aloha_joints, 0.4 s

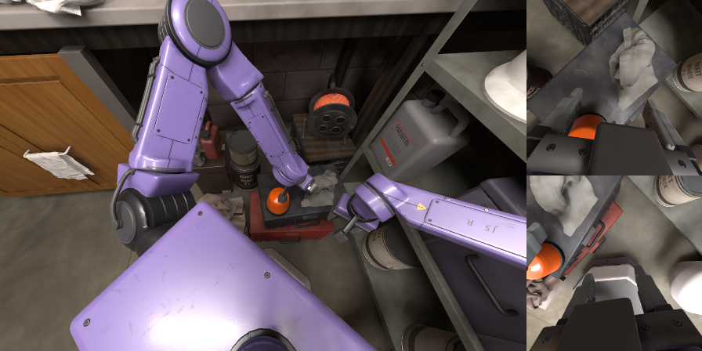R joints 116 26 63 122 75 77 -116, 378 -40 577, 9 1 -100, 9 -100 0, 60. L joints 132 20 26 130 36 40 -70, 459 136 522, 50 -9 -86, -13 -99 3, 94. Torso joints 397. Camera 103 43 1098, 41 33 -85, 63 -78 0
[2.311, 0.348, 0.449, 2.271, 0.631, 0.699, -1.225, 1.00, 2.018, 0.447, 1.096, 2.135, 1.314, 1.336, -2.018, 0.64, 0.397]

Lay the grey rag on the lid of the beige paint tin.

[2.176, 0.199, 0.555, 1.886, 1.540, 0.699, -1.815, 1.00, 2.020, 0.448, 1.098, 2.133, 1.322, 1.341, -2.031, 0.64, 0.396]
